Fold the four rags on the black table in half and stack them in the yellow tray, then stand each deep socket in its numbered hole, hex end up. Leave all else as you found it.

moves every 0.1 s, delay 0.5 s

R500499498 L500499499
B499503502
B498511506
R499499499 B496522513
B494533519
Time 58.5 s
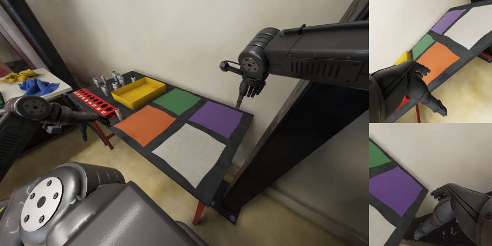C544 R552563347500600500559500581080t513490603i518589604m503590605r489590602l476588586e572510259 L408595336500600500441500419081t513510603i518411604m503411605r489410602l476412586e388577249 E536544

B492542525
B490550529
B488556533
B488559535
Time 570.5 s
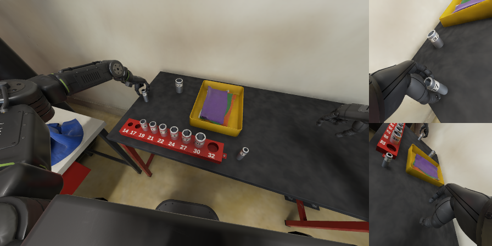C552 R615580307511599508439500579025t512513605i513566605m505537562r492534556l482533550e627549214 L441609388500600500439500421032t513482604i520438605m505438605r491466555l482467550e400551303 E508552

Lt501491498i499505499m500505499r500500498l500499498
Lt501483495i499508498m500508497l501500498
Lt501486495r500500497l501500498
Lt501485495i499508498m500509497l501500498
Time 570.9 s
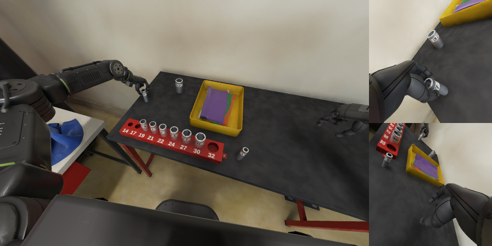C552 R615580307511599508439500579025t512513605i513566605m505537562r492534556l482533550e627549214 L442609389500600500439500421022t513477604i520442605m505442605r492466556l482468550e400551303 E508552

Li499509498r500500498
Lr500500498l500500498
Lt501484495r500500498l500500498
Lr500500498
Lr500500498l500500498
Lt501483494r500500498
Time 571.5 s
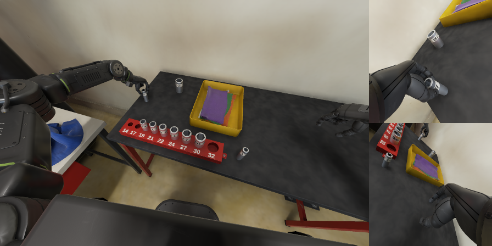C552 R615580307511599508439500579025t512513605i513566605m505537562r492534556l482533550e627549213 L442609389500600500439500421018t513474603i520444605m505444605r492466553l483467547e400551303 E508552

Li499509497m499509496r500499498l500499499
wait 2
L499495499
L499490499m500509497r499499499l500499499
L499482499
L500476499
L500468499e500486500
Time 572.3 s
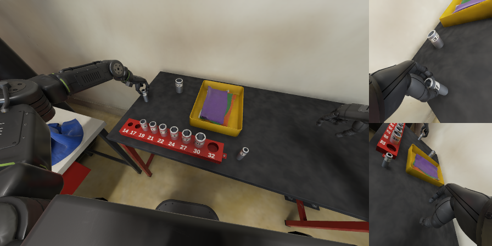C552 R615580307511599508439500579025t512513605i513566605m505537562r492534556l482533550e627549213 L442609389500600500439500421017t513474604i520445605m505445604r492466548l482466544e400551303 E508552

L500463498e500482500
L500460497
L500460494
L500461489
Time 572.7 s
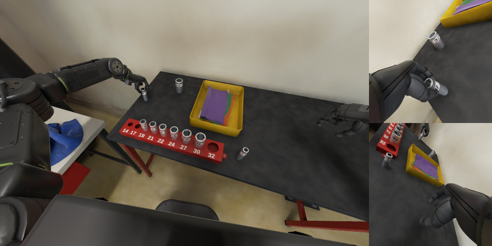C552 R615580307511599508439500579025t512513605i513566605m505537562r492534556l482533550e627549213 L441606389500600500439500421017t513474604i520445605m505445605r491465547l482465543e400550303 E508552

L500464483
L500472474
L500482467
L500490462
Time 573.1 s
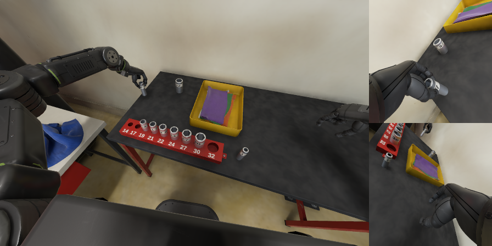C552 R615581307511599508439500579025t512513605i513566605m505537562r492534556l482533550e627549213 L442595388500600500439500421017t513474604i520445605m505445605r491465547l482465543e399545302 E508552

L501495460
L501498459499500500500e479497475
L501499459
L501500458
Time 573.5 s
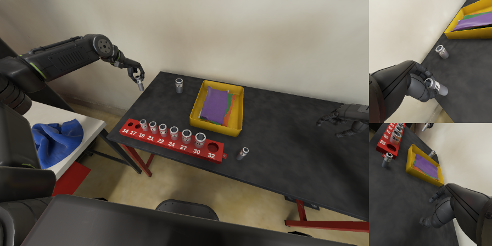C552 R615581307511599508439500579025t512513605i513566605m505537562r492534556l482533550e627549213 L442585383500600501439500421017t513474604i520445605m505445605r491465547l482465543e396541299 E508552

L501500458
L501500458
L500500458
L500499458
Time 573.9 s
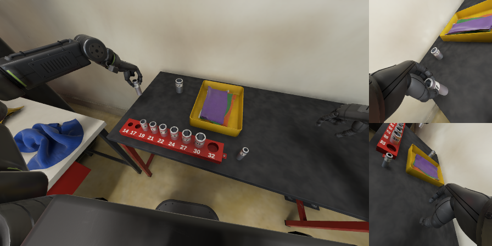C552 R615581307511599508439500579025t512513605i513566605m505537562r492534556l482533550e627549214 L442584371500600501439500421017t513474604i520445605m505445605r491465547l482465543e389540291 E508552

L500499459
L501499459499500500500
L501501459
L501507462
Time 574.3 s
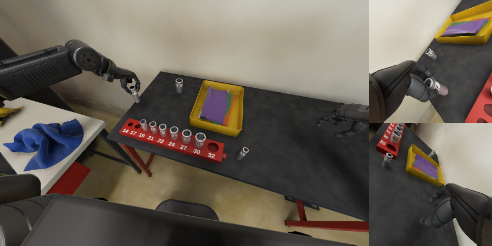C552 R615581307511599508439500579025t512513605i513566605m505537562r492534556l482533550e627549214 L442584359500600501439500421017t513474604i520445605m505445605r491465547l482465543e383541283 E508552

L501515466
L500525477
L500532486
L500533494
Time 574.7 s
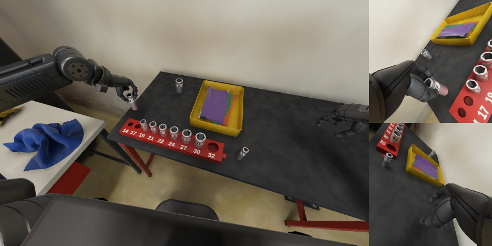C552 R615581307511599508439500579025t512513605i513566605m505537562r492534556l482533550e627549214 L443584346500600500439500421017t513474604i520445605m505445605r491465547l482465543e378544274 E508552

L500531497
L500525498
L500518498
L499511499
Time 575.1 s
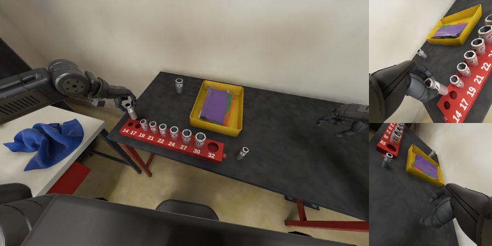C552 R615581307511599508439500579025t512513605i513566605m505537562r492534556l482533550e627549214 L443589337499600500439500421017t513474604i520445605m505445605r491465547l482465543e375547267 E508552

hold
hold
L500500499
hold
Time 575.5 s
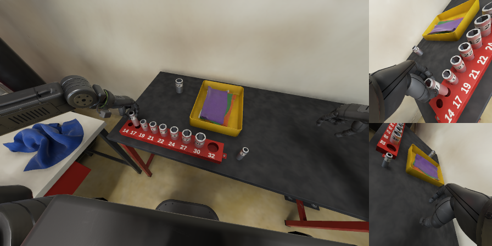C552 R615581307511599508439500579025t512513605i513566605m505537562r492534556l482533550e627549214 L443598336500600499439499421017t513474604i520445605m505445605r491465547l482465543e374549266 E508552

hold
hold
hold
L500499500
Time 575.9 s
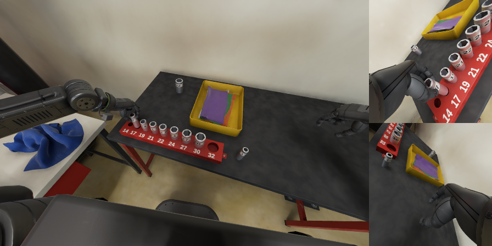C552 R615581307511599508439500579025t512513605i513566605m505537562r492534556l482533550e627549214 L443601336500600499439499421017t513474604i520445605m505445605r491465547l482465543e374549267 E508552

hold
L500500500
L500502500
L500504499
L500505499
L500505499
L500506499
L499506499
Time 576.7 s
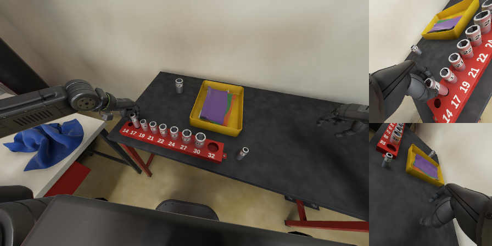C552 R615581307511599508439500579025t512513605i513566605m505537562r492534556l482533550e627549214 L443601336500600499439499421017t513474604i520445605m505445605r491465547l482465543e374549267 E508552

L499506499
L499505499
L500505499
L500505499
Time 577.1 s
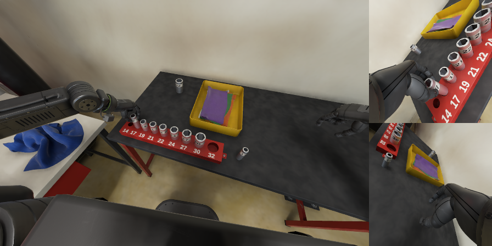C552 R615581307511599508439500579025t512513605i513566605m505537562r492534556l482533550e627549214 L443602336500600500439499421017t513474604i520445605m505445605r491465547l482465543e375550267 E508552

L500506499
L500506499
L500506499
L499506499
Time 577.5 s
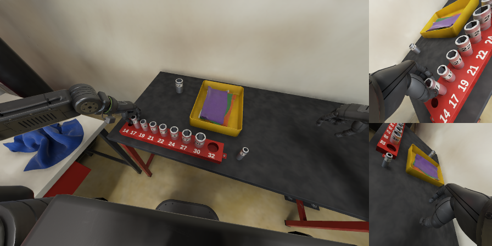C552 R615581307511599508439500579025t512513605i513566605m505537562r492534556l482533550e627549214 L443605336500600499439499421017t513474604i520445605m505445605r491465547l482465543e375550267 E508552

L499506499
L500505499
L500505499
L500499500
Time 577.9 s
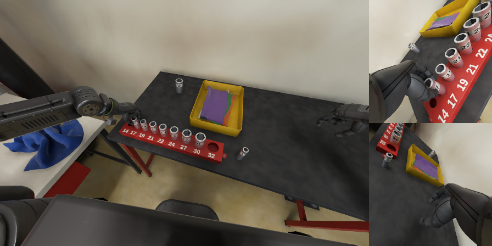C552 R615581307511599508439500579025t512513605i513566605m505537562r492534556l482533550e627549214 L443607336500600499439499421017t513474604i520445605m505445605r491465547l482465543e375550268 E508552

hold
hold
L499499499
hold
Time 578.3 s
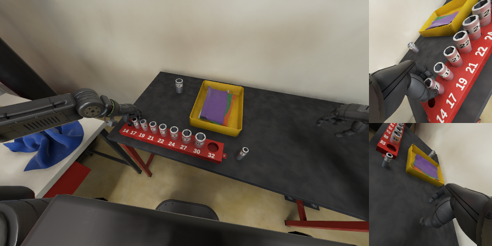C552 R615581307511599508439500579025t512513605i513566605m505537562r492534556l482533550e627549214 L443608336500600500439500421017t513474604i520445605m505445605r491465547l482465543e375550268 E508552

hold
Lt501491498i499504499m500504499
Lt500501500i500501500m500501500
L500500499i500499500m500499500
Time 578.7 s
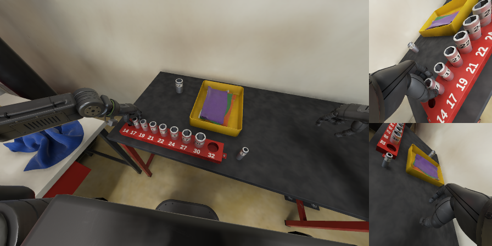C552 R615581308511599508439500579025t512513605i513566605m505537562r492534556l482533550e627549214 L443608336500600499439499421017t513475604i520445604m505445605r491465547l482465543e375550268 E508552

Lt500501500i500498500m500498500
Lt500501500i500498500m500498500
Lt500502500i500498500m500498500
Li500498500
Lt500503500i500499500r500500501l500500501
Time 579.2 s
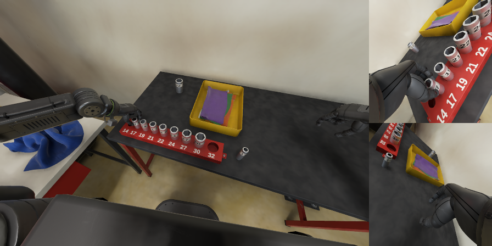C552 R615581307511599508439500579025t512513605i513566605m505537562r492534556l482533550e627549214 L443608336500600500439499421019t513476604i520445605m505444605r491465547l482465543e375550268 E508552

Lm500499500r500501503l501502502
Lt500502500i500499500l500502504
Lt500502500m501499500r500501506l500501503
Ll500500502
Ll500500501
Lm500499500r500500502l500500501
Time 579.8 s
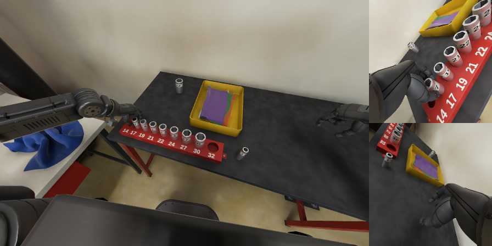C552 R615581307511599508439500579025t512513605i513566605m505537562r492534556l482533550e627549214 L443608336500600500439499421025t512479604i520441605m505441605r491465548l482465543e375550268 E508552

Ll500500501
Ll501500501
Ll501500501
L499497499l501500501
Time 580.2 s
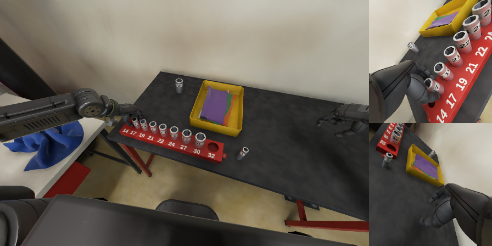C552 R615581307511599508439500579025t512513605i513566605m505537562r492534556l482533550e627549214 L443608336500600499439499421028t512481604i520440605m505440605r491466554l482467547e375550268 E508552

L499492499l500500501
L499484499l500500501
L500476499l500500501
L504469498
L510465496
L520466493
L530474490
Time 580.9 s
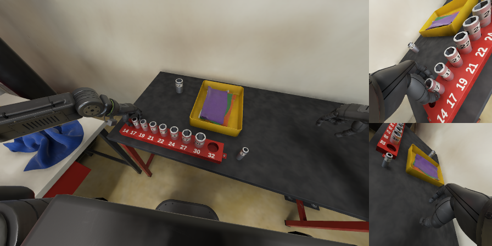C552 R615581307511599508439500579025t512513605i513566605m505537562r492534556l482533550e627549214 L443607336500600499439499421029t512481604i520440605m505440605r491466555l482467549e375550268 E508552

L538483487500501500500
L543491485500502500500
L545496485500503500500i500499500
L546499484e520488535
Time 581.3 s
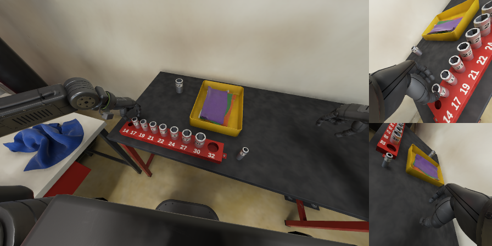C552 R615581307511599508439500579025t512513605i513566605m505537562r492534556l482533550e627549214 L445598335500600500439500421029t512481604i520440605m505439605r491466555l482467550e375549267 E508552

L547500484501503499500
L546500484501503499500
L546500484500503499500t500501500m500499500
L546499484500503499500
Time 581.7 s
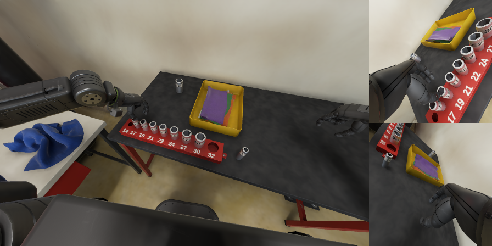C552 R615581307511599508439500579025t512513605i513566605m505537562r492534556l482533550e627549214 L456592332499600500438499421029t512481604i520440605m505439605r491466555l482467550e377547273 E508552

L546500484500503499500
L546500484500503500500e536489537
L546500484500503500500
L546499484500503500500
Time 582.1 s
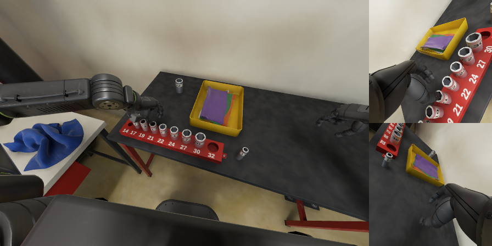C552 R615581307511599508439500579025t512513605i513566605m505537562r492534556l482533550e627549214 L471592327499600500436500423030t512481604i520439605m505439605r491466555l482467550e383543284 E508552

L546499484500503499500i500499500
L546500484500503499500
L546500484501503499500t500501500
L546500484500503499500e550495524
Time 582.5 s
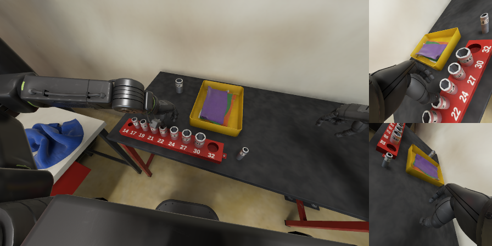C552 R615581307511599508439500579025t512513605i513566605m505537562r492534556l482533550e627549214 L485592323499600500434500425031t512482604i520439605m505439605r491466555l482467550e393541296 E508552

L546500484500503499500e551495521
L546499484500503499500e550495518
L546499484501503499500m500499500e552497515
L546499484501503499500
